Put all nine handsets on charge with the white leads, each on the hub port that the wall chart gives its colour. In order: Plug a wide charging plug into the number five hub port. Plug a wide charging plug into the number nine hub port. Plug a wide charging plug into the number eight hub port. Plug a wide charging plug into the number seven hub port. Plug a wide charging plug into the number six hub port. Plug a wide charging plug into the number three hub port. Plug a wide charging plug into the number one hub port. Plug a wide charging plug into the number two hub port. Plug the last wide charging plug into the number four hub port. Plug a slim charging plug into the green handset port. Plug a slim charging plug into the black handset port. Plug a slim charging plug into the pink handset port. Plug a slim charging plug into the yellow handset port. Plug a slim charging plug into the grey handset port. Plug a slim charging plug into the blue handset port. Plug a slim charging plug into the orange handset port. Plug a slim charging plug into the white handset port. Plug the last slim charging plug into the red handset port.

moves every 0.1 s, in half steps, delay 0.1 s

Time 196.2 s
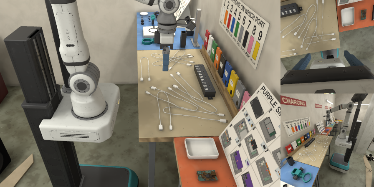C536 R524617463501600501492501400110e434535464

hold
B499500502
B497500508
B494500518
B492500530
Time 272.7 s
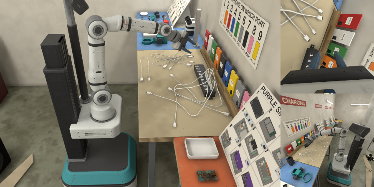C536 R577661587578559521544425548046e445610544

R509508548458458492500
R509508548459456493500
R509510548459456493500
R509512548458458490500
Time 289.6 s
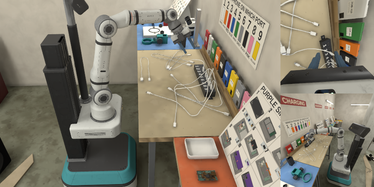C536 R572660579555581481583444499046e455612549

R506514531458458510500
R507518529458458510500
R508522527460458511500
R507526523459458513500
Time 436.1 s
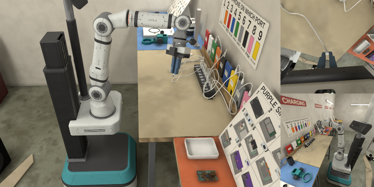C536 R542651502491595470561482423011e457605538

R582464532524524451500
R585472531524524451500
R587476532526524450500
R589482531526526450500
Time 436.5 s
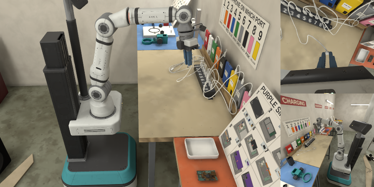C536 R559643509520597488539480410011e459605537

R590488529526526450500
R593492528524524451500
R595492527524524451500
R608498528522522455500
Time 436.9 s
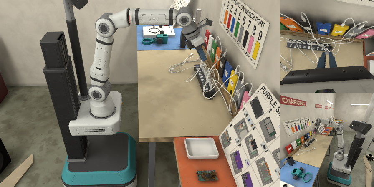C536 R581640516555584499513491401011e460605537

R619502527519520462500
R616512521513514475500
R598520515506506485500
R569526507
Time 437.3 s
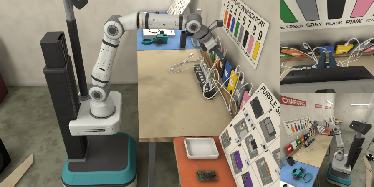C536 R602641521569572501502500400011e469608536

R543528502
R520518500
hold
hold
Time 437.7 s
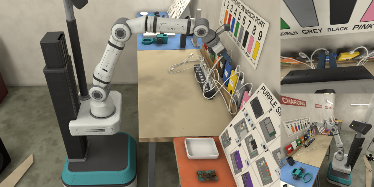C536 R610645521571571501502500400011e477611535

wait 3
R500504500
R500508500
R502512501
R500512500
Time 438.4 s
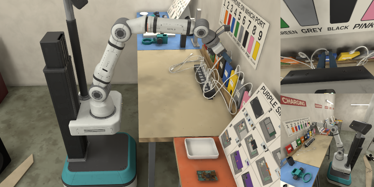C536 R610646521570571501502500400011e477611536

R500510500
R500510500
R500512500
R500516500
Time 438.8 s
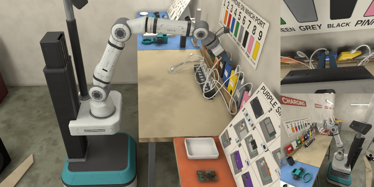C536 R610648522571571501502500400011e477611536

R500518500
R500518500501500503500
hold
hold
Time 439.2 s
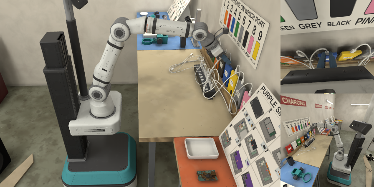C536 R610649522572569501502500400011e476610536

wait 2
R502520501
R502526501
R502530501
R504528502
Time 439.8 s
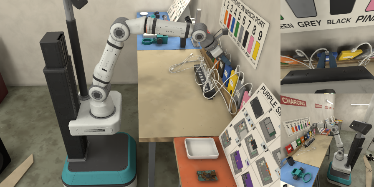C536 R610650522572569501501500400011e476610536

R502532501
R503502499501500503500
R503502499499500506500
R504502500500500504500
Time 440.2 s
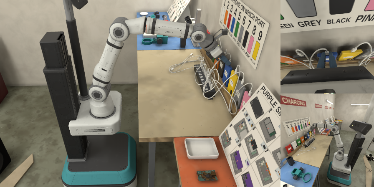C536 R610650521573569501501500400011e476610536

hold
R500502500
hold
R500504500500500504510
R500504500500500504509
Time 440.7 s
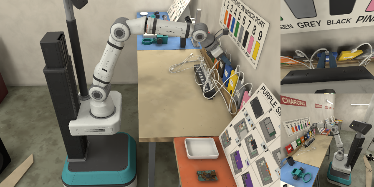C536 R610650522572570501501500400011e476611536

hold
hold
R493492501
R478478501
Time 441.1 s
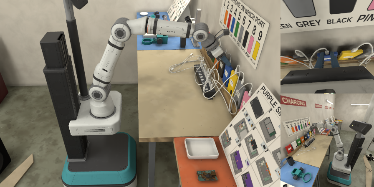C536 R610650522570571501501500400020e477611536

R453460503500498500522
R424444508499496502500
R404436519499492506500
R394442541499484513500
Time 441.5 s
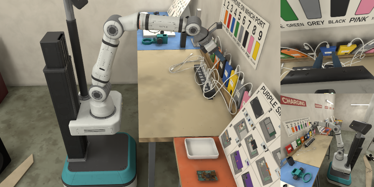C536 R598641523570572502504500400033e468608537

R394458560499474522500
R402472583496466533500
R411484596492462542500
R421500603486460546500
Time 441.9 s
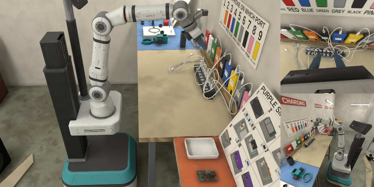C536 R576633537555583513523500403042e455604540

R431512601483462547500
R440522596481464548500
R448532588478466549500
R453542582474468548500
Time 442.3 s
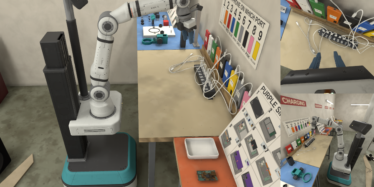C536 R562636557521597511549499413042e460605543

R459552574471470546500
R465562563466470546500
R473570551463472545500
R478576540462474542500
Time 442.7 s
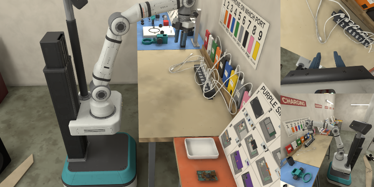C536 R553647572488598488567499426042e472609551

R480582530461474539500
R481594522460476537500
R486604518462480531500
R489604510472486523500
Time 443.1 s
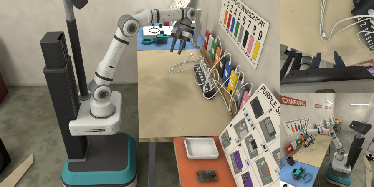C536 R549666578467584456580500440042e483616562

R491594505483490514500
R496574500490496507500
R498550499
R500524500500500500500
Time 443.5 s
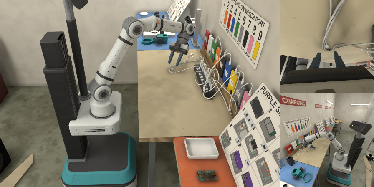C536 R547685579462574444583500444042e489621568

hold
hold
hold
R500500500503500499475
R499504497
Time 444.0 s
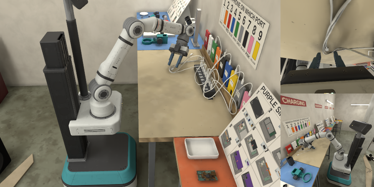C536 R547687579463574444583500444042e490621569

R500508496503502497500
R499512497
R499512497
R500512500
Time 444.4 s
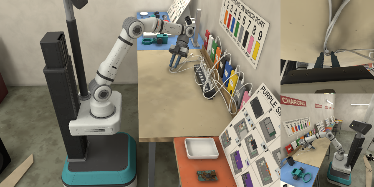C536 R547689578463576446583500444017e489621568

R500510500
R500510500
R500512500
R500512500
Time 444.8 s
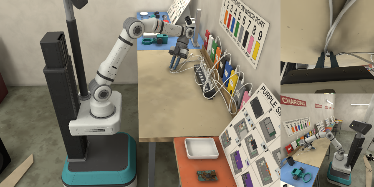C536 R547691578463576446583500443017e490621568

R500500500
hold
hold
hold
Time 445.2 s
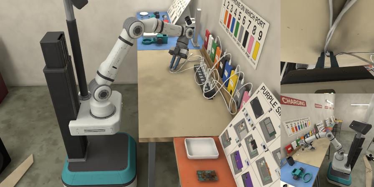C536 R547691578463576446583500444017e490621568

hold
hold
R500500500500500500483
hold
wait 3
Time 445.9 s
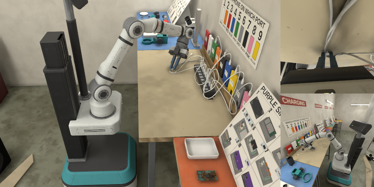C536 R547691578463576446583500444013e490621568

hold
hold
hold
hold
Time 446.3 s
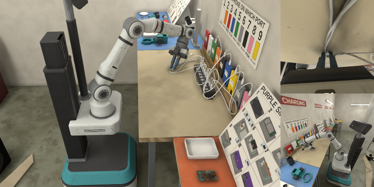C536 R547691578463576446583500444012e490621568

hold
hold
hold
hold
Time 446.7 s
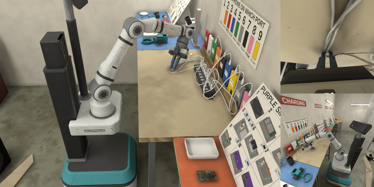C536 R547691578463576446583500444012e490621568

hold
hold
hold
hold
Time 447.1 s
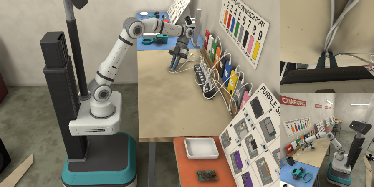C536 R547691578463576446583500444012e490621568

hold
hold
hold
hold
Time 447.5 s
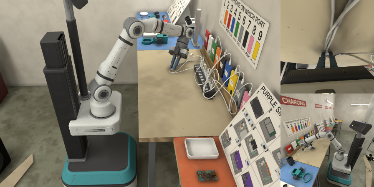C536 R547691578463576446583500444012e490621568

hold
hold
hold
hold
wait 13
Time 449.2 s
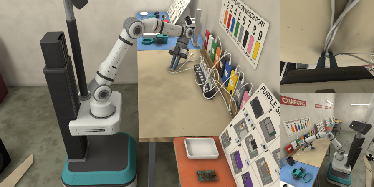C536 R547691578463576446583500444012e490621568

hold
hold
R504500495498500499509
R495500502501502503510
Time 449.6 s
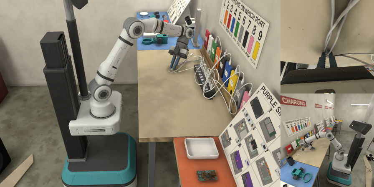C536 R547691578462576447582501443011e490621568

R497500503
R500500500500500500490
hold
hold
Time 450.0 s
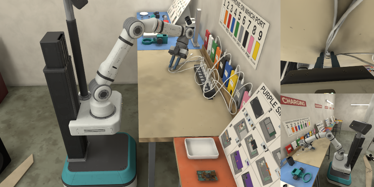C536 R546691579462575447582501443020e490621568

hold
hold
hold
hold
hold
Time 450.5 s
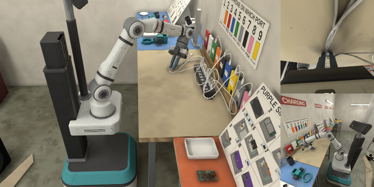C536 R546691579462575447582501443013e490621568

hold
hold
hold
hold
hold
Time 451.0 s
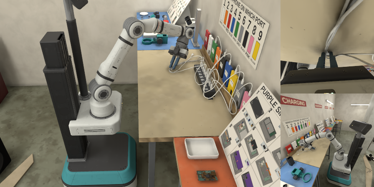C536 R546691579462575447582501443013e490621568

hold
hold
hold
hold
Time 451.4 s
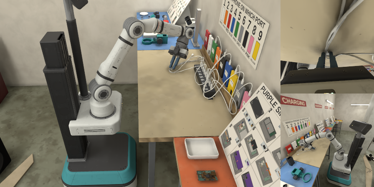C536 R546691579462575447582501443013e490621568

hold
hold
R500498500500500500487
R500496500500500500521
hold
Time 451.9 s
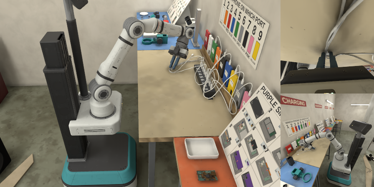C536 R546691579462575447582502443013e490621568

hold
hold
hold
hold
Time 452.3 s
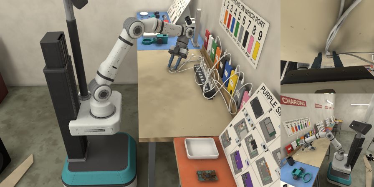C536 R546690579462575447582501443034e490621568

R500496500
R498478499
R498462499
R500470500500500500503
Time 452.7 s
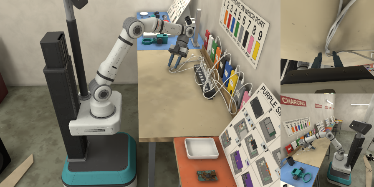C536 R546687579462575447582502443034e489621568

hold
hold
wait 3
R497500497
R494502495
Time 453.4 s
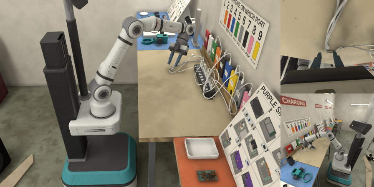C536 R546685579461575447582502443037e489620568

R492502494
R492502494
R492504494
R490504493
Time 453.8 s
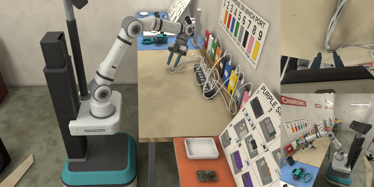C536 R545685578461575447582502443037e488619567

R490504493
R491502491
R492502492
R492504494
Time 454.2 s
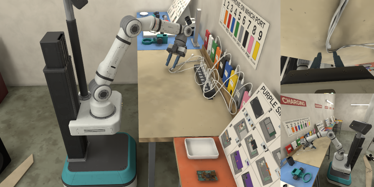C536 R543686576461575447582502443037e486618566

R492504494
R492502494
R490502493
R492504494
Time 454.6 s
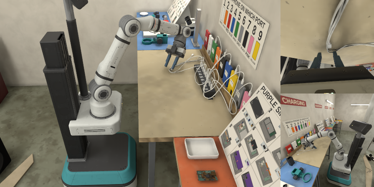C536 R541687575461575447582502443037e485617565

R495506496
R499510497
R500512500
R500512500
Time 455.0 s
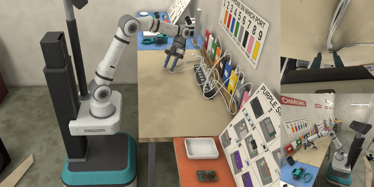C536 R540688574461575447582501443037e484617565

R497508501
R492504503
R489500504
R488500503
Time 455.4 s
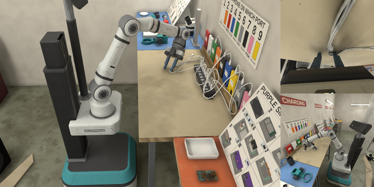C536 R539690574461575447582502443037e484617565

R488500501
R488500501
R489498504
R489498504
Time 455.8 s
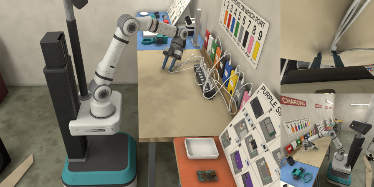C536 R537690575461575447582502443037e482616565

R488500503
R488500503
R488500501
R488500501
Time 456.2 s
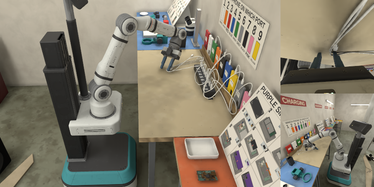C536 R535690575462575447582501443037e481615564

R487500501
R488498501
R488498501
R488500501
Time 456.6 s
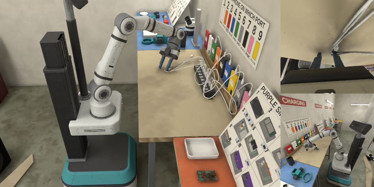C536 R532690576462575447582502443037e479614564

R488500501
R488500503
R486500502
R486500502
